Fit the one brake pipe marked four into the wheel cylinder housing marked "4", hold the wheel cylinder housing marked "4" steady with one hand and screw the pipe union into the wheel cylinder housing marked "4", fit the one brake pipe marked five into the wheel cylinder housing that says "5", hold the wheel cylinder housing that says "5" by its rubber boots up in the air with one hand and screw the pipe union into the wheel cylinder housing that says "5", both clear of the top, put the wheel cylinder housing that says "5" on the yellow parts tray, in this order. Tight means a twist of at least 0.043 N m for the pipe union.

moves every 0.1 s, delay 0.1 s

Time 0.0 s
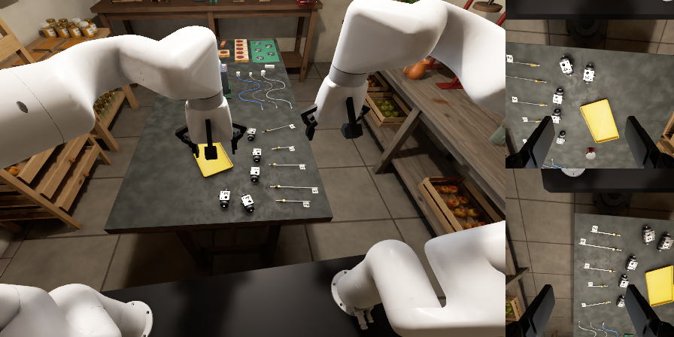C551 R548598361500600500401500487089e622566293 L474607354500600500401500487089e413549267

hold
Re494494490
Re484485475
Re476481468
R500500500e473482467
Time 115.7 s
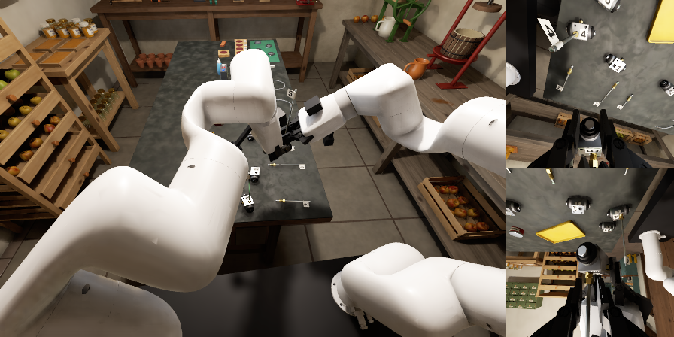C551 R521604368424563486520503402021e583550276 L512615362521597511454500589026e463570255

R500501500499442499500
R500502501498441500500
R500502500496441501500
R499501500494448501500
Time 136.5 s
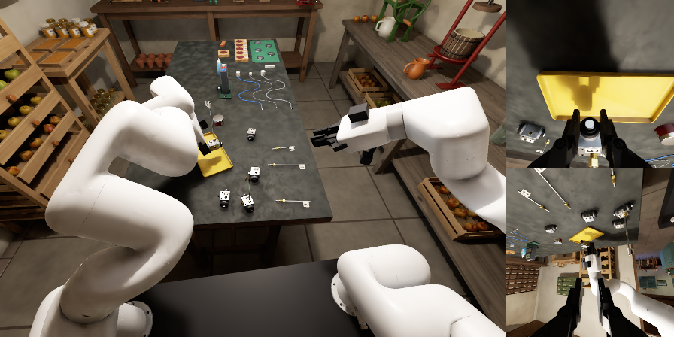C551 R542598358425557534459500409020e584572231 L451650399523597509455503589026e459573290

L494511503
hold
L499501500
L500499501500500499500
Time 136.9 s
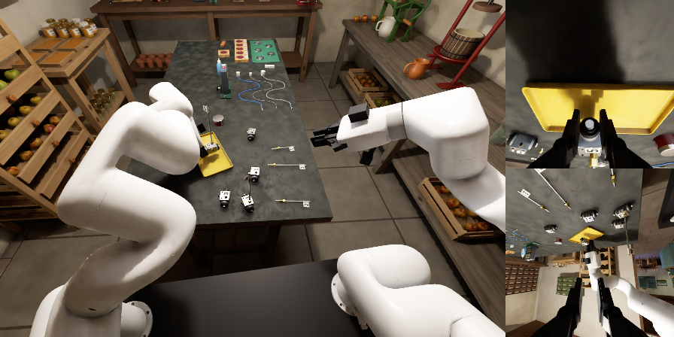C551 R542598358425557534459500409020e585572231 L450653400523597509454502589026e459574292

hold
L500499500
hold
hold
L500502500
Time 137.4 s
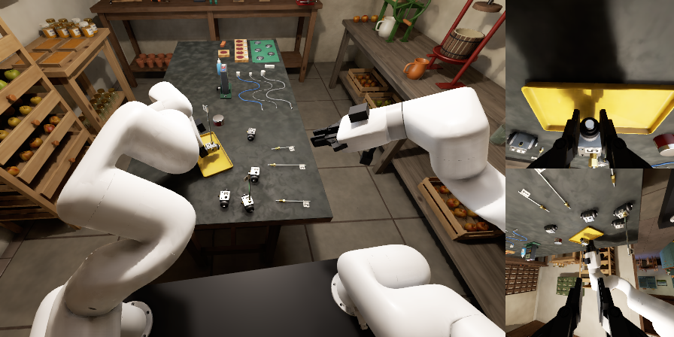C551 R542598358425557534459500409020e585572231 L450653400523597509454503589026e459574292

L500506500
L500510499
L500512500
L500511500
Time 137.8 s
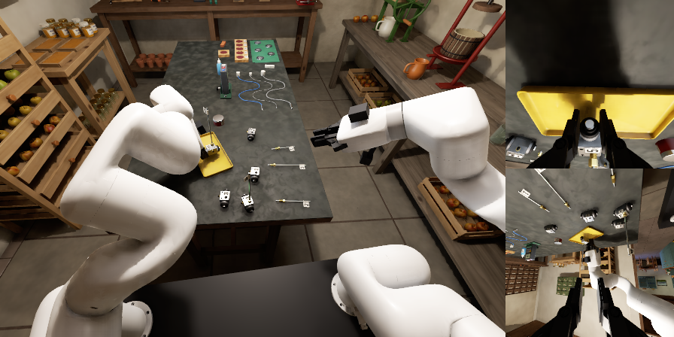C551 R542598358425557534459500409020e585572231 L450657400524597509454503589026e459575293

L500509500
L500504500
L500502500
hold
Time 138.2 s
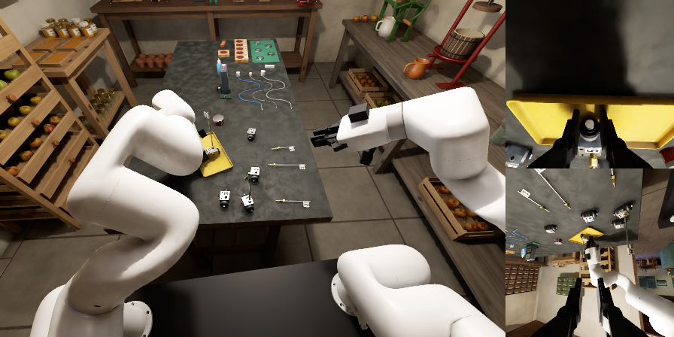C551 R542598358425557534459500409020e585572231 L450659400524597509454503589026e460576293

L500500500
hold
hold
L500501500500500501513
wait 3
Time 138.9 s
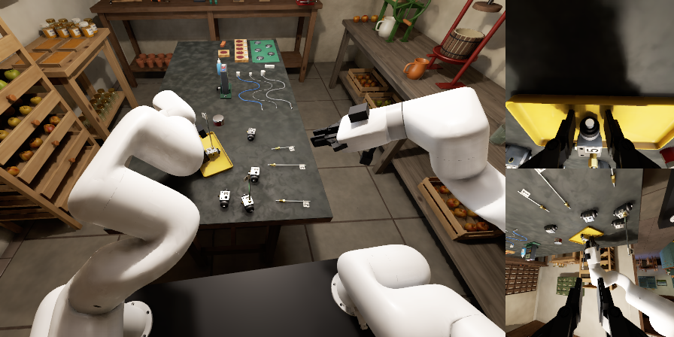C551 R542598358425557534459500409020e585572231 L450660400523597509454502589039e460576293

L500498499
L499493499
L495485498
L490477496e496492494
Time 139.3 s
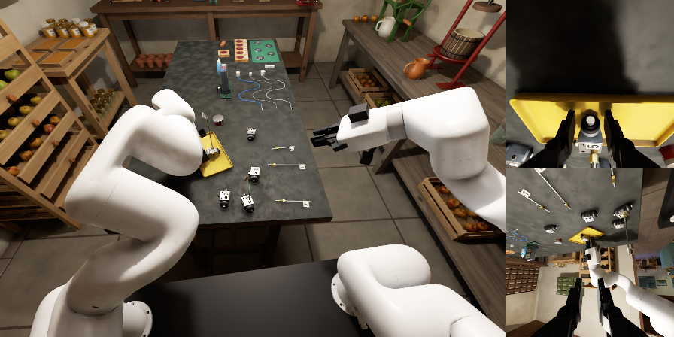C551 R542598358425557534459500409020e585572231 L449657399523597509455502589039e459575292

L483472492e494489491
L478469488e491486489
L474470486
L476473487
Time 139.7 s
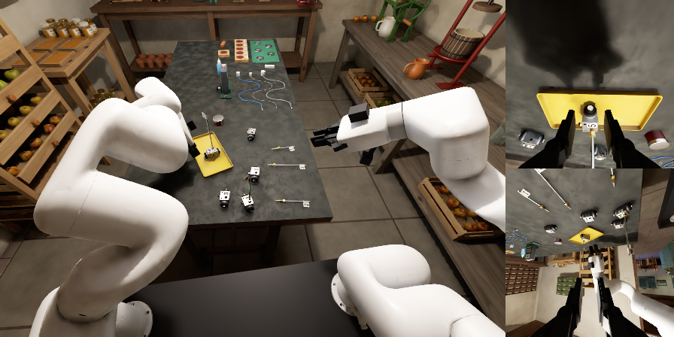C551 R542598358425557533459500409020e585571231 L440644395523597510454502589039e456569287

L482480489
L488486494
L494493496
hold
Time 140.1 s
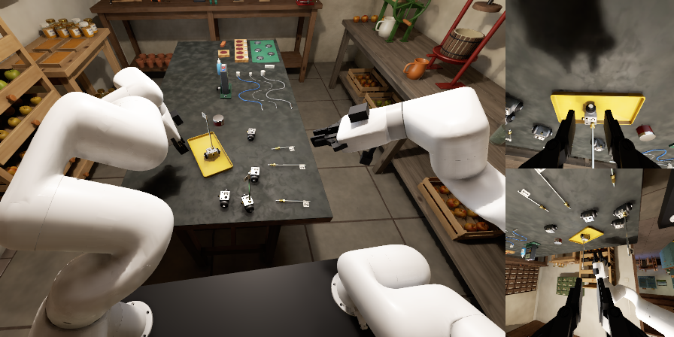C551 R542598358425557534459500409020e585571231 L434638392523597509454502589039e453566285

hold
hold
hold
hold
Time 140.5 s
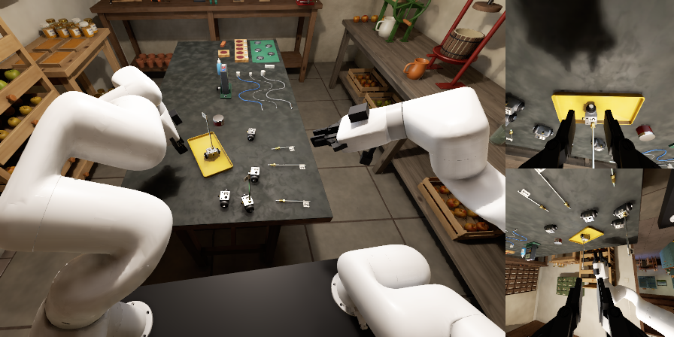C551 R542598358425557534459500409020e585572231 L434637391523597509454502589039e453566285

hold
hold
hold
hold
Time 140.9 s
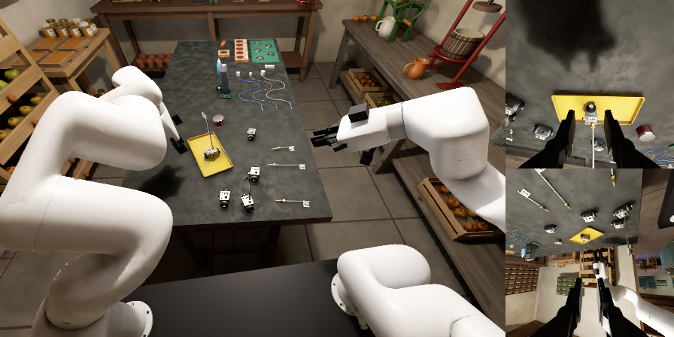C551 R542598358425557534459500409020e585572231 L434637391523597509454502589039e453566285

done
